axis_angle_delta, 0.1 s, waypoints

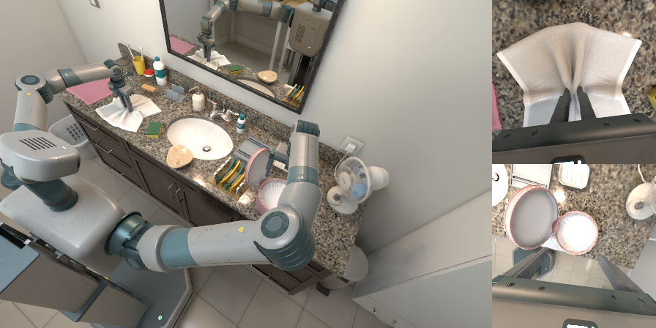R 509 -513 253, 0 0 -100, 0 -100 0, 128. L 687 489 19, 1 0 -100, 0 -100 0, 20. Base. Camera -23 -524 984, 58 19 -80, 44 -89 10

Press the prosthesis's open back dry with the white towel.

right position: 0.1 0.0 0.0
left position: -0.1 0.0 -0.3; rotation: 0.14 0.99 0.05 0.3; gripper: 0.9
base: 0.0 0.0 0.0
